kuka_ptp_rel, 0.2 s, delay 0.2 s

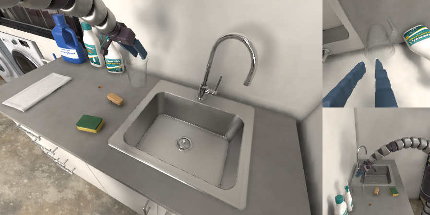R joints -30 19 14 12 145 -12 -154, 863 95 362, 64 -7 -77, 8 100 -3, 37. Torso joints 285. Camera 249 -342 720, 64 30 -70, 45 -90 2

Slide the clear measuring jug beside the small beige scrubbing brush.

PTP_REL {A1 3.56, A2 2.20, A3 -4.37, A4 -3.42, A5 4.15, A6 -3.43, A7 0.69}
GRIP(34.4)
SET_torso({t1 -0.9})
